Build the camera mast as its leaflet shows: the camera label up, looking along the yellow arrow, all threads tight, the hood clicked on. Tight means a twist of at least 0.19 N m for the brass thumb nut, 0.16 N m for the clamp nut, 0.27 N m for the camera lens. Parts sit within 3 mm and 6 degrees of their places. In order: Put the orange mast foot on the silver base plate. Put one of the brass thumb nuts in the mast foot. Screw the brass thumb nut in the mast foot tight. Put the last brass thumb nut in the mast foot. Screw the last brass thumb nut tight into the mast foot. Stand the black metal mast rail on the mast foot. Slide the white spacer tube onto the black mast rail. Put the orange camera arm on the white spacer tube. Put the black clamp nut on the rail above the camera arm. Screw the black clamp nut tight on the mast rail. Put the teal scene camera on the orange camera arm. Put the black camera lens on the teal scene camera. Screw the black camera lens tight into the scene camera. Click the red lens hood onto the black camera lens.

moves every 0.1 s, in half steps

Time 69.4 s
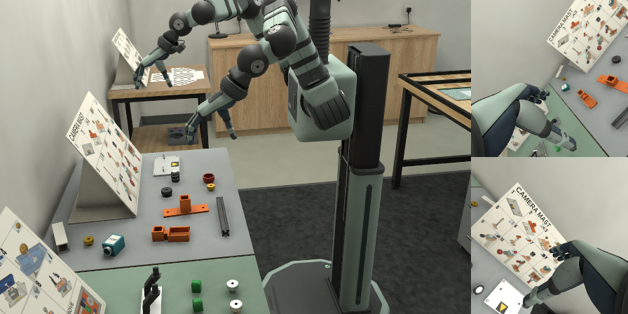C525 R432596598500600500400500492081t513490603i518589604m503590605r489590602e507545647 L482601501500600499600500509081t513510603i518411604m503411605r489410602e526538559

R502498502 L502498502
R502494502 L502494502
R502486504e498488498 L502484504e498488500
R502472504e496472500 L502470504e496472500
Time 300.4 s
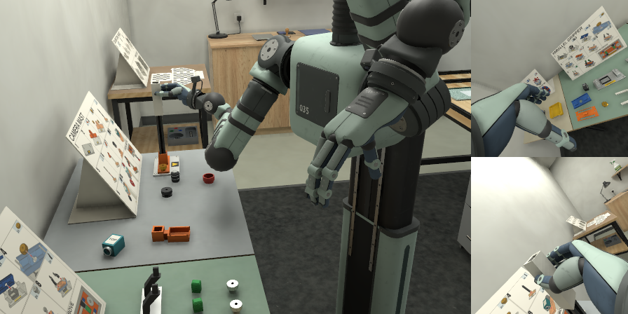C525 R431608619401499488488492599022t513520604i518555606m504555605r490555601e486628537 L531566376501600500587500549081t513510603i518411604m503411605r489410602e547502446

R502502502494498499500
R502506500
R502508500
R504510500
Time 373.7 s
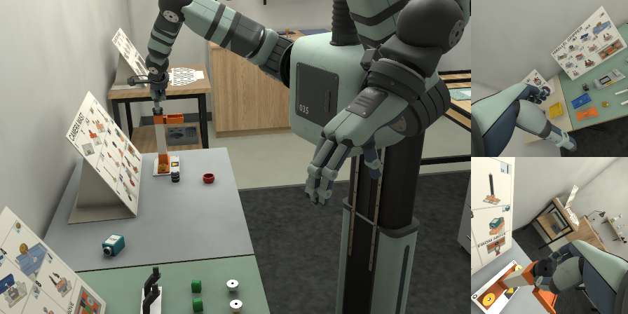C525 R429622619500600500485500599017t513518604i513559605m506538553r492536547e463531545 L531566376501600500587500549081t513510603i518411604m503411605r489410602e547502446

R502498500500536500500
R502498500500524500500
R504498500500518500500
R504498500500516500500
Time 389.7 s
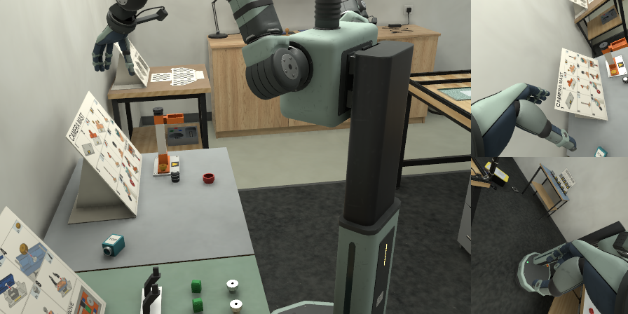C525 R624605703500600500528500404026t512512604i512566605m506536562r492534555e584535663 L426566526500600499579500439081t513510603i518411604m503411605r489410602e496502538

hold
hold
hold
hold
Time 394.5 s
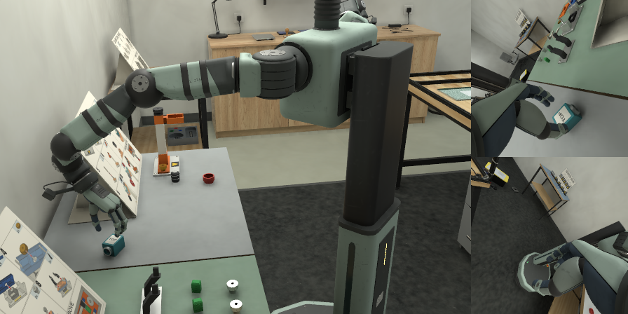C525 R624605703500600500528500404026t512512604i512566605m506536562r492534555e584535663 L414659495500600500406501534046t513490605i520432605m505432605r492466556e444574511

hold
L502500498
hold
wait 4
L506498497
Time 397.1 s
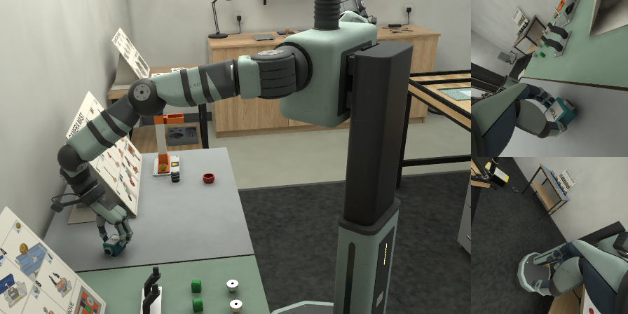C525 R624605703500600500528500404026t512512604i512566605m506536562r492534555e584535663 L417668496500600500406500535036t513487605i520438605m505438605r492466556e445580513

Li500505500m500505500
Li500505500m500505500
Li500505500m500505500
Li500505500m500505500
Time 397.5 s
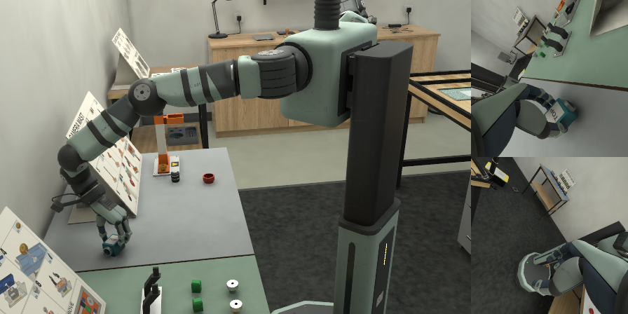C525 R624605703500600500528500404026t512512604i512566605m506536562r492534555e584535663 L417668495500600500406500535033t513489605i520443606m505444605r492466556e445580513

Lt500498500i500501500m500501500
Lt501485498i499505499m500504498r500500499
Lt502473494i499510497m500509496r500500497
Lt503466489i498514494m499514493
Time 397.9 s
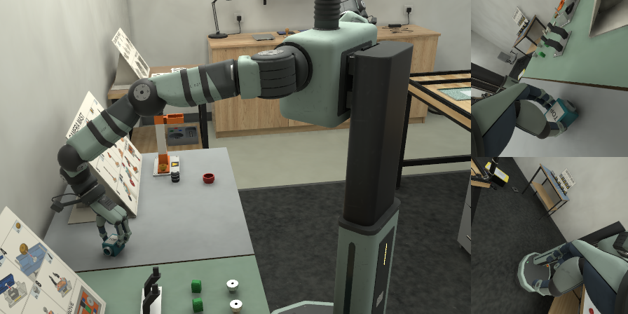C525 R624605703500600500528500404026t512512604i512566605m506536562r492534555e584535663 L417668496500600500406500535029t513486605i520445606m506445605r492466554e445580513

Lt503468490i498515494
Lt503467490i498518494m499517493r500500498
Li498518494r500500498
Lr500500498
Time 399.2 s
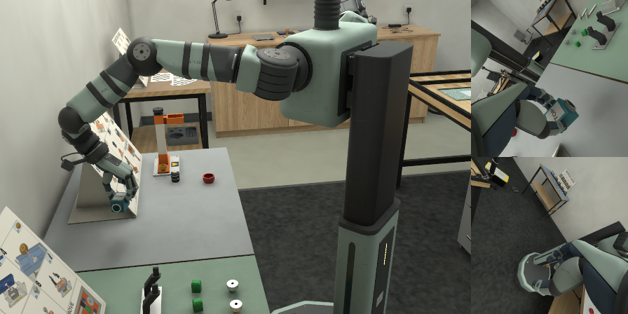C525 R624605703500600500528500404026t512512604i512566605m506536562r492534555e584535663 L421644515499600499400499504028t513486605i521445605m506445605r492465548e446555521

L526440602502450498500
L528444601500450498500
L529446605500450500500
L529446607502448500500
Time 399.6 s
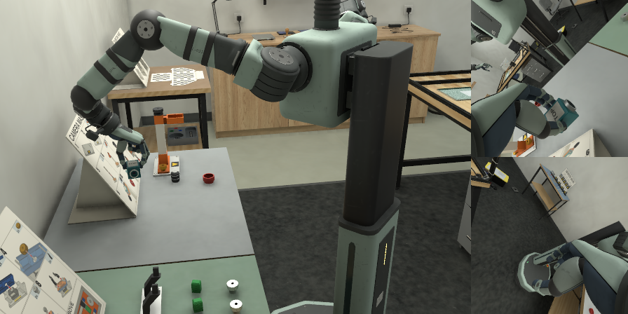C525 R624605703500600500528500404026t512512604i512566605m506536562r492534555e584535663 L426632538499600499406499467028t513486605i521446605m506445605r492464547e450541523

L527448608502448500500
L527452606502446500500
L527454606502446500500
L529456607500446500500
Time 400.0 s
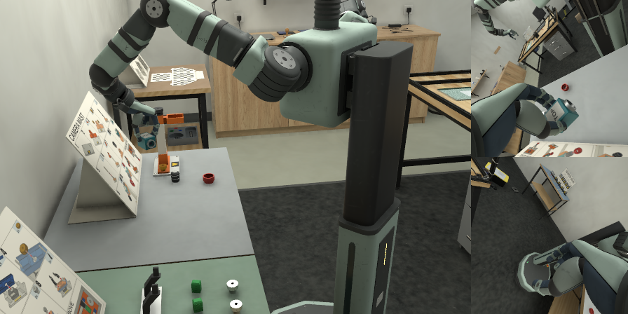C525 R624605703500600500528500404026t512512604i512566605m506536562r492534555e584535663 L432622562499600500427499432028t513486605i521445605m506445605r492464547e457529526

L529458607500446500500
L527460610502446500500
L527462610502446500500
L527468610502446500500
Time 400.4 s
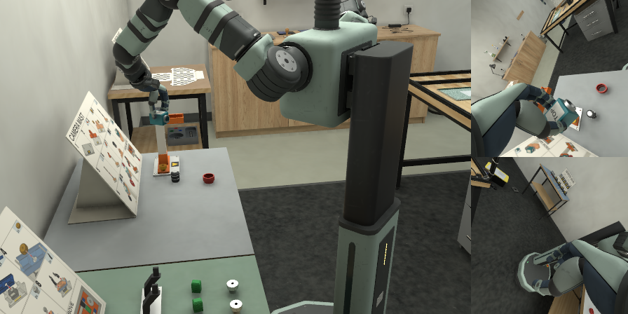C525 R624605703500600500528500404026t512512604i512566605m506536562r492534555e584535663 L437613587499600499460499408028t513486605i521445605m506445605r492464547e465521533

L529472611500444500500
L529478611500444500500
L527488608502446500500
L520508582502458500500
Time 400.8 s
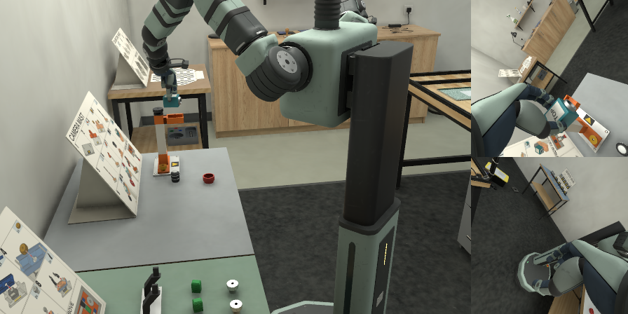C525 R624605703500600500528500404026t512512604i512566605m506536562r492534555e584535663 L443609612500600499500499400028t513486605i521446605m506445605r492464547e475517545

L512522551502474500500
L505524522500488500500
L500520502
L500512496
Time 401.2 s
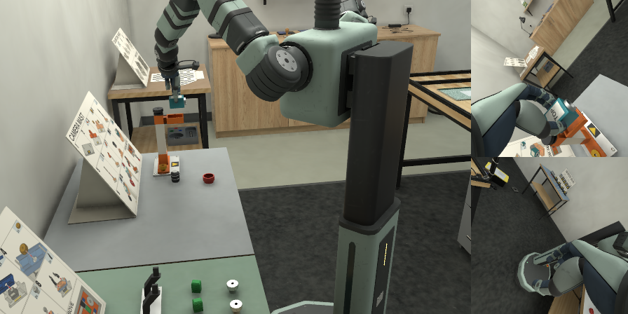C525 R624605703500600500528500404026t512512604i512566605m506536562r492534555e584535663 L444614619500600499513499401028t513486605i521446605m506445605r492464547e477520551

L502508496
L502506496t504467489r500499500
L502504496
L500502496
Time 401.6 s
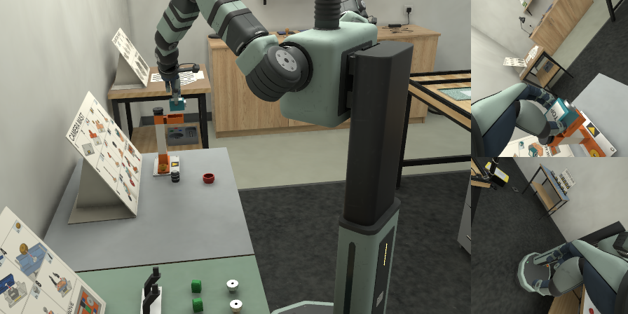C525 R624605703500600500528500404026t512512604i512566605m506536562r492534555e584535663 L445616619500600499512499401028t513486605i521445605m506445605r492464547e476521551

L500502496
hold
hold
L502498498
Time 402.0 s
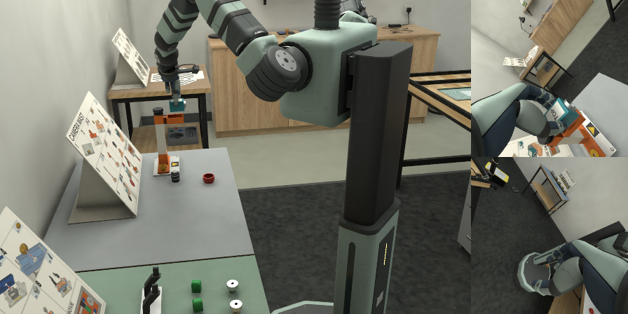C525 R624605703500600500528500404026t512512604i512566605m506536562r492534555e584535663 L444616619500600499512499401028t513486605i521445605m506445605r492463547e476521552

hold
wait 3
L500498496
L499498494
L499498494
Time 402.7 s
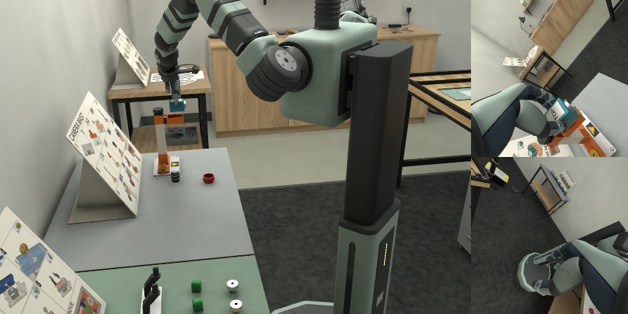C525 R624605703500600500528500404026t512512604i512566605m506536562r492534555e584535663 L444616619500600499512499401028t513486605i521445605m506445605r492463547e476521552

hold
L500498496
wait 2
L496500500
L494502503502500502500
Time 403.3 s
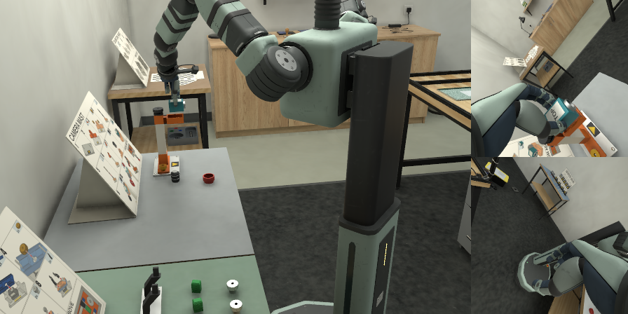C525 R624605703500600500528500404026t512512604i512566605m506536562r492534555e584535663 L444617619500600499512499401028t513486605i521445605m506445605r492463547e476522552

L492502501
L492502501
L492502503
L496506500502500502500
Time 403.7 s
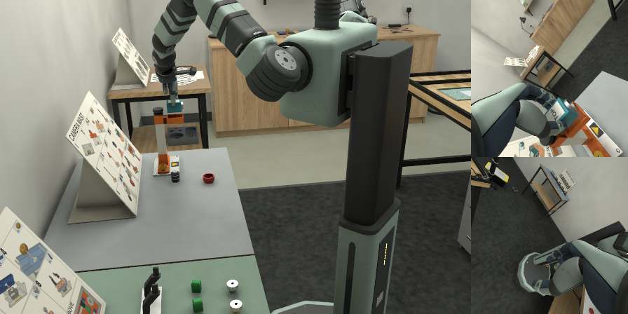C525 R624605703500600500528500404026t512512604i512566605m506536562r492534555e584535663 L442618621499600500512500401028t513486605i521445605m506445605r492463547e475523552

L500508498
L500508496
L500508496
L502510496
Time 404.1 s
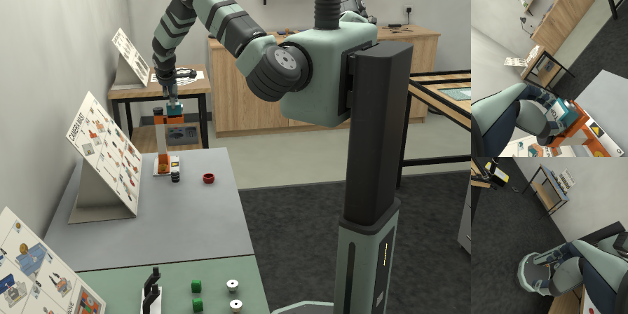C525 R624605703500600500528500404026t512512604i512566605m506536562r492534555e584535663 L441620621498600501512501401028t513486605i521445605m506445605r492463547e474524553

L502510498
L502510498
L502508498
L502508496
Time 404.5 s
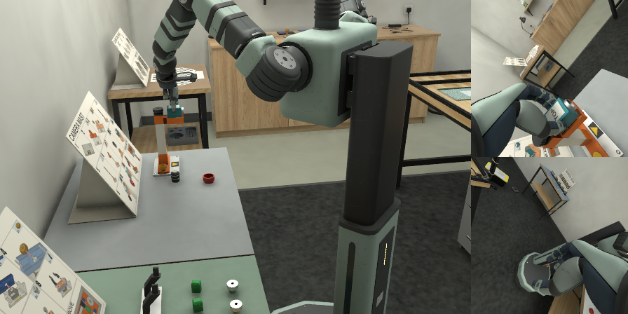C525 R624605703500600500528500404026t512512604i512566605m506536562r492534555e584535663 L442622621498600501512501401028t513486605i521445605m506445605r492463547e473526554

L500510496
L500510496
L500510496
L502508498
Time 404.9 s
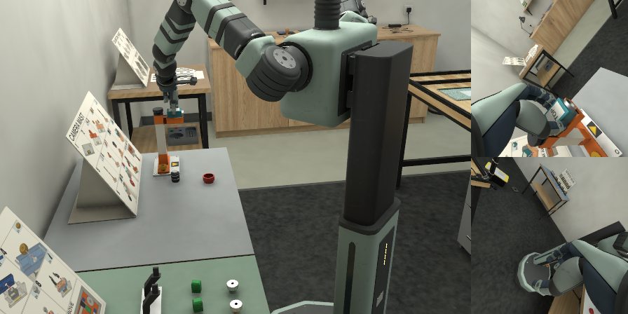C525 R624605703500600500528500404026t512512604i512566605m506536562r492534555e584535663 L442625620498600501512501401028t514486605i521445605m506445605r492463547e472528554

L502508498
L502508498
L500506496
hold
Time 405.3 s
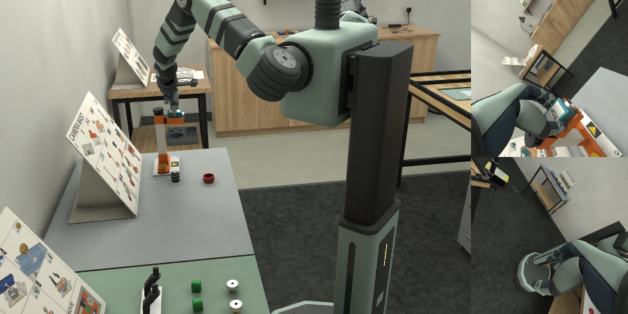C525 R624605703500600500528500404026t512512604i512566605m506536562r492534555e584535663 L442626621498600501512501401028t514486605i521445605m506445605r492463547e472529555

L500498496
hold
hold
hold
hold
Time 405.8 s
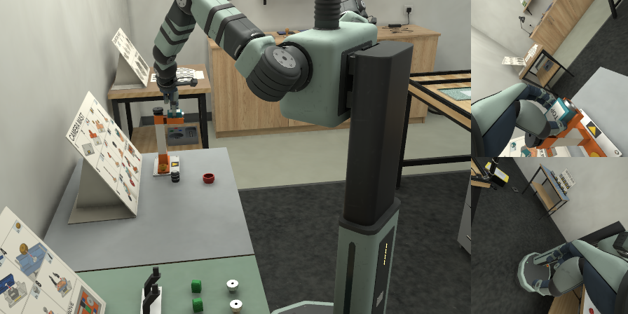C525 R624605703500600500528500404026t512512604i512566605m506536562r492534555e584535663 L442626621498600501512501401028t514486605i521445605m506445605r492463547e472528555

hold
Lt502479495i498510497m499510496
Lt500496500i500502500m500502500
L500500496t500501500i500499500m500499500
hold
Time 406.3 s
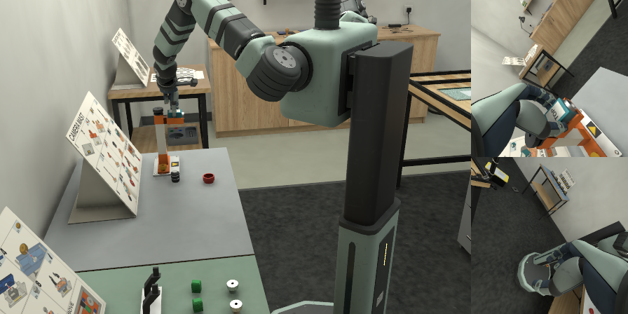C525 R624605703500600500528500404026t512512604i512566605m506536562r492534555e584535663 L442626621498600501512501401031t514488605i521444606m506444606r492463547e472528555

Lt500500499i500499500m500499500
Li500499500m500499500
Lt500503500i500496500m500496500
Lt500505500i499490499m500490499r500502503
Lt499506500i499488499m499488499r500501504
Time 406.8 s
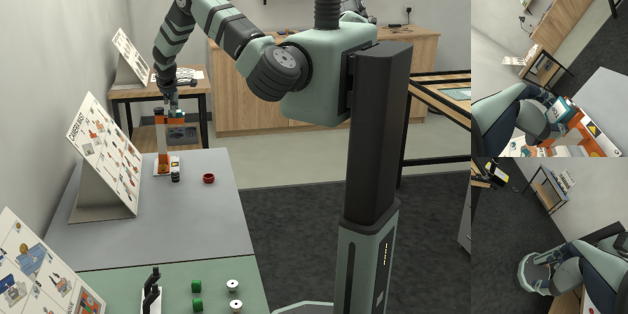C525 R624605703500600500528500404026t512512604i512566605m506536562r492534555e584535663 L442626621498600501512501401041t514491604i520437605m506437605r492464548e472528555

Lt499502500i499491500r500501504
Lt499499500i500496500m499496500r500501505
Lt500497500r500501504
Lr500501504
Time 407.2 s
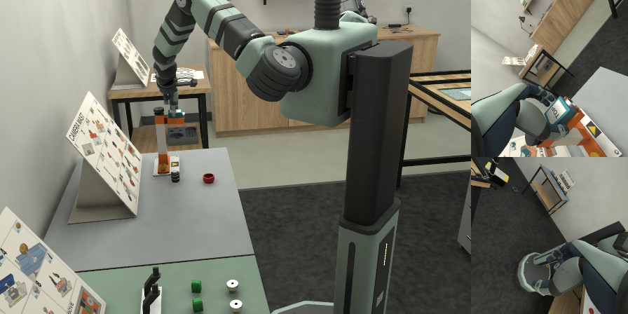C525 R624605703500600500528500404026t512512604i512566605m506536562r492534555e584535663 L442626621498600501512501401047t513491604i520431605m505431605r492466554e472528555

hold
Lt500499500
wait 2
L502470496500498500500t500497500i500503500m500503500
L501440490500496500500t500495500i500502500m500502500
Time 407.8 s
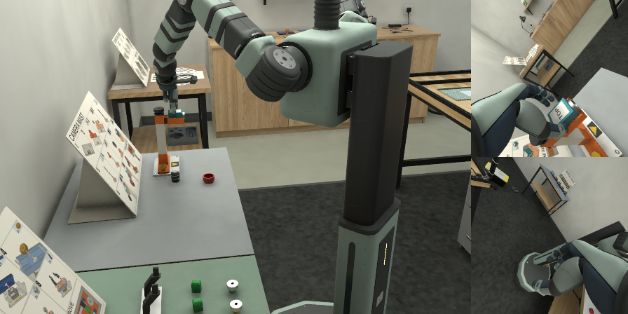C525 R624605703500600500528500404026t512512604i512566605m506536562r492534555e584535663 L441622621498600501513501401044t513489604i520432605m505432605r492466555e473527554

L500422468500488500500t500485499i499507500m500507499r500500498
L502428445500478498500t500499500i500501500m500501500r500501500
L501476425500468498500r500500501
L500534417500462498500r500500501
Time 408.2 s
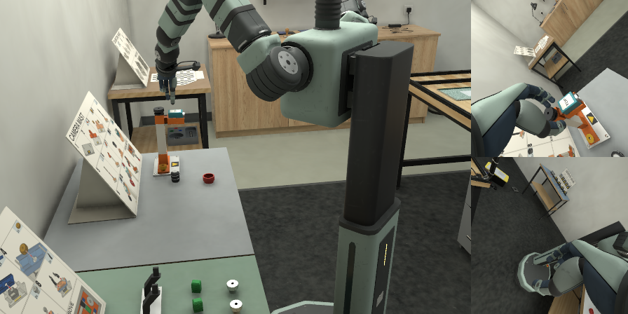C525 R624605702500600500528500404026t512512604i512566605m506536562r492534555e584535663 L442613608499600501532501405038t513485604i520435605m505435605r492466555e479515546

L499576426500466498500
L497592440500474498500
L498602452498478498500
L499604458500482500500
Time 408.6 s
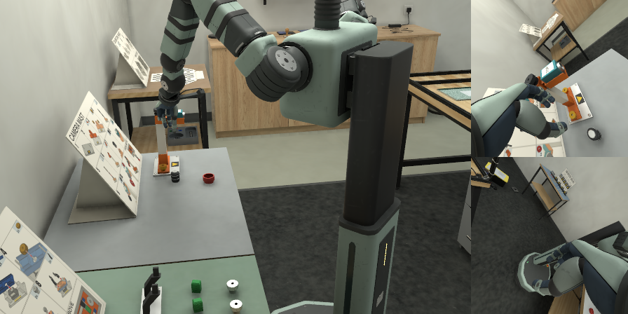C525 R624605703500600500528500404026t512512604i512566605m506536562r492534555e584535663 L442634596500600500550500413040t513487604i520434605m505434605r492466555e473521548

L502604464500486500500
L504602467500486500500
L501584478500490500500
L501562488
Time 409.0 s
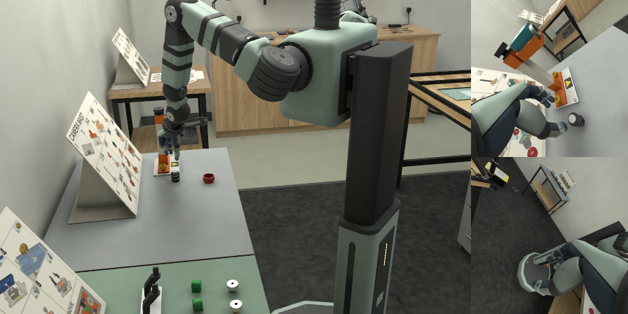C525 R624605703500600500528500404026t512512604i512566605m506536562r492534555e584535663 L442654591500600500557499418040t513487604i520434605m505434605r492466555e465537553

L499538494
L500522496
L502512496
L502508498
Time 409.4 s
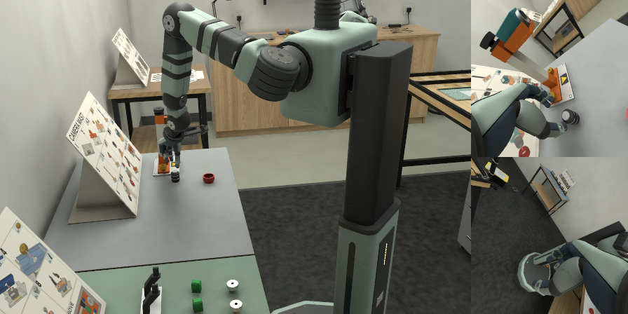C525 R624605703500600500528500404026t512512604i512566605m506536562r492534555e584535663 L442659590500600500557500418040t513487604i520434605m505434605r492466555e463542554

L500506498
L500506498
hold
L500502498
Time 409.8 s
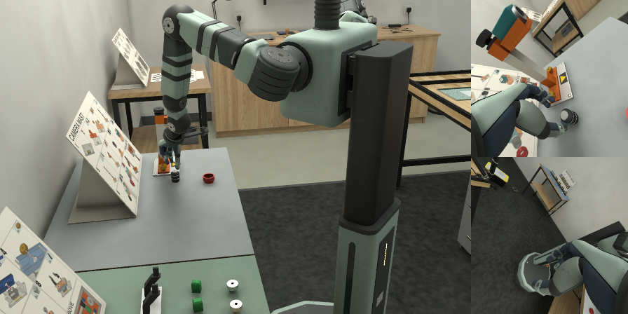C525 R624605703500600500528500404026t512512604i512566605m506536562r492534555e584535663 L442660590500600500557500418040t513487604i520434605m505434605r492466555e462544555

hold
L502500496
L502500496
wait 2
L502510498502498500500
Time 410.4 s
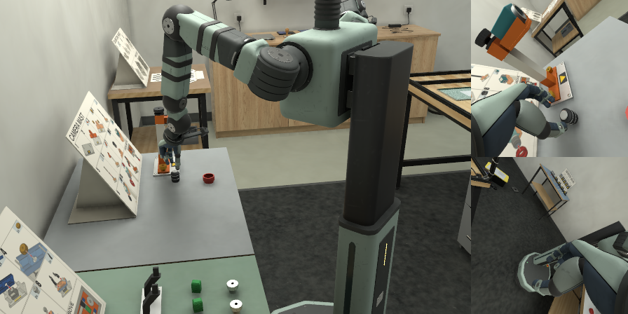C525 R624605703500600500528500404026t512512604i512566605m506536562r492534555e584535663 L442660590500600500557500418040t513487604i520434605m505434605r492466555e462544555

L502522498
L502530496
L500532496
L500530498
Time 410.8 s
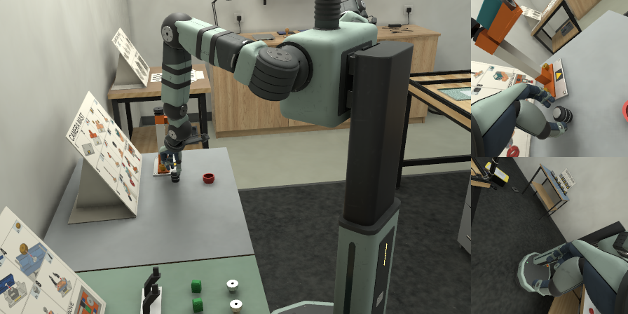C525 R624605703500600500528500404026t512512604i512566605m506536562r492534555e584535663 L442667590500600500557500418040t513487604i520434605m505434605r492466555e461550556

L502522498
L502510498
L500502498
hold
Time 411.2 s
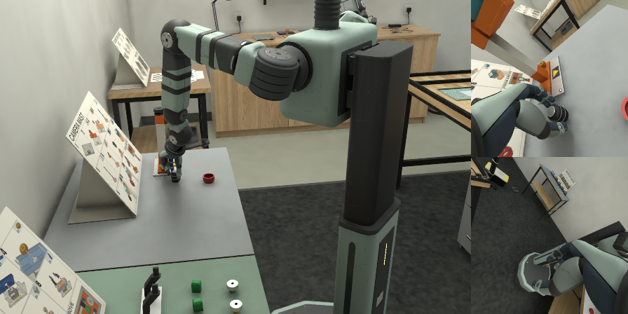C525 R624605703500600500528500404026t512512604i512566605m506536562r492534555e584535663 L442670590500600500557500418040t513487604i520434605m505434605r492466555e460553556

hold
Lt500498500i500502500m500502500
Lt500495500i500505500m500505500
hold
Lt500495500i500505500m500505500
Lt500496500i500505500m500505500
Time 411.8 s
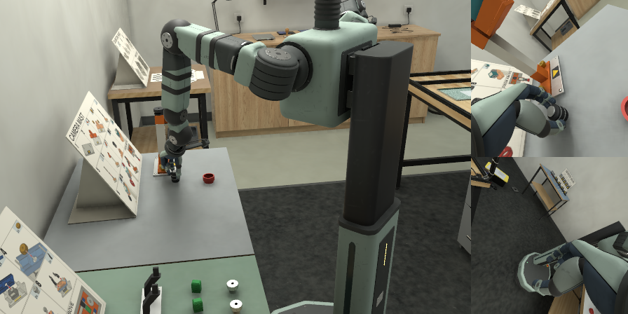C525 R624605703500600500528500404026t512512604i512566605m506536562r492534555e584535663 L442670590500600500557500418031t513483604i520439605m505439605r492466555e460553556

Lt500496500i500505500m500505500
Lt500496500i500505500m500505500
Lt500496500i500505500m500505500
Lt500501500i500501500m500505500
